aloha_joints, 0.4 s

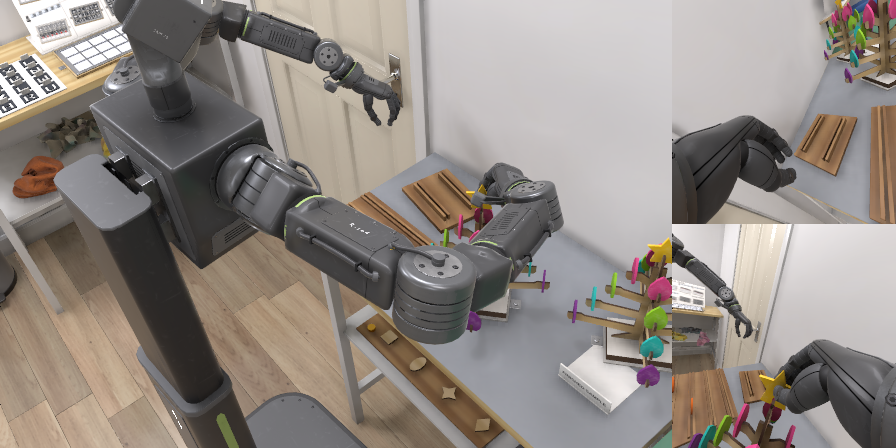R joints 38 95 -55 109 154 -40 -51, 428 -315 294, -2 56 -83, 81 50 32, 0, tips 12 35 102, 18 49 106, 3 47 106, -10 61 102, -23 63 92. L joints 93 39 -119 87 119 -21 -18, 575 105 182, -5 -19 -98, -68 73 -11, 14, tips 10 -28 104, 17 -55 106, 3 -54 106, -11 -61 102, -23 -63 92. Torso joints 876. Base. Camera -305 -908 1139, 41 60 -69, 74 -66 -13
[1.623, 0.687, -2.083, 1.514, 2.080, -0.368, -0.322, 0.17, 0.010, -0.028, 0.104, 0.017, -0.055, 0.106, 0.003, -0.054, 0.106, -0.011, -0.061, 0.102, -0.023, -0.063, 0.092, 0.671, 1.655, -0.954, 1.908, 2.692, -0.703, -0.890, 0.01, 0.012, 0.035, 0.102, 0.018, 0.049, 0.106, 0.003, 0.047, 0.106, -0.010, 0.061, 0.102, -0.023, 0.063, 0.092, 0.876, 0.000, 0.000, 0.000]

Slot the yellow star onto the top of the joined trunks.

[1.624, 0.687, -2.084, 1.515, 2.080, -0.368, -0.321, 0.17, 0.010, -0.027, 0.104, 0.017, -0.055, 0.106, 0.003, -0.055, 0.106, -0.010, -0.062, 0.102, -0.023, -0.064, 0.092, 0.663, 1.646, -0.968, 1.902, 2.700, -0.693, -0.917, 0.00, 0.012, 0.037, 0.101, 0.017, 0.046, 0.105, 0.003, 0.045, 0.105, -0.010, 0.061, 0.102, -0.023, 0.063, 0.092, 0.876, 0.000, 0.000, 0.000]
